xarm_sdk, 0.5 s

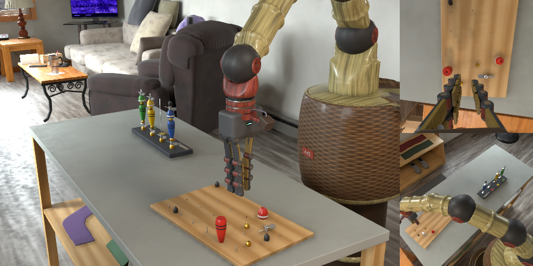R 647 375 147, -1 -1 -100, -96 -29 1, 21. Base. Camera 1148 1339 628, -37 -88 -31, -92 39 -3
arm.set_servo_cartesian([647.1, 375.2, 147.4, 179.5, -0.5, -72.9])
arm.set_gripper_position(135)
base.move(0.0, 0.0, 0.0)

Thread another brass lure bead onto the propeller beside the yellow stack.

arm.set_servo_cartesian([650.9, 423.5, 74.0, 180.0, -0.1, -72.9])
